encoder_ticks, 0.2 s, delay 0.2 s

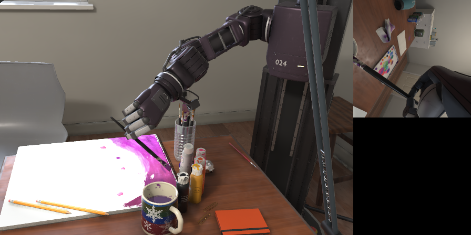R joints 74 18 -57 60 16 -65 -11, 742 -184 239, 39 -68 -62, 87 50 0, 0, tips 14 29 89, 16 41 91, 6 37 53, -9 36 47, -18 35 43. Torso joints 600. Camera 1224 195 572, -79 -43 -43, -49 87 4
2893,2257,1404,2726,2228,1308,1921,0,14,29,89,16,41,91,6,37,53,-9,36,47,-18,35,43,600

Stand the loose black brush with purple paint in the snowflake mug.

2914,2178,1342,2617,2118,1302,1946,0,16,38,86,19,29,80,5,37,53,-9,35,47,-18,35,43,600
